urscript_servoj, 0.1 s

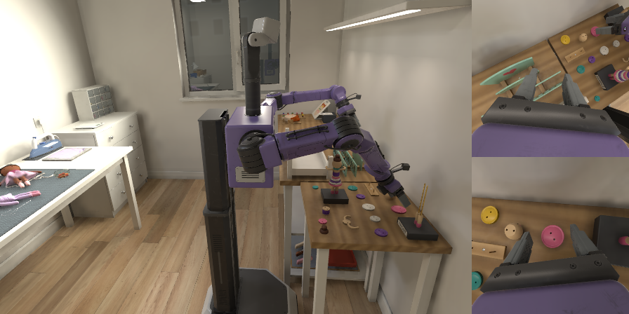R joints 106 -4 38 71 74 32 68, 657 27 839, 58 17 -80, 28 -96 0, 75. L joints 128 82 59 93 91 77 -54, 558 424 1045, 45 -36 -82, -63 -78 0, 50. Torso joints 732. Base. Camera 134 -1096 1482, -14 92 -37, 99 13 -5
servoj([1.8516, -0.0748, 0.6637, 1.2413, 1.2873, 0.5612, 1.1826]) # right
rq_move(50) # right
servoj([2.2308, 1.4246, 1.0298, 1.6228, 1.5958, 1.3508, -0.9350]) # left
rq_move(119) # left
set_torso([0.732])
set_base([0.000, 0.000, 0.0000])

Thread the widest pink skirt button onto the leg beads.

servoj([1.8260, -0.0821, 0.6597, 1.2136, 1.2859, 0.5546, 1.1790]) # right
set_base([0.000, 0.000, 0.0002])
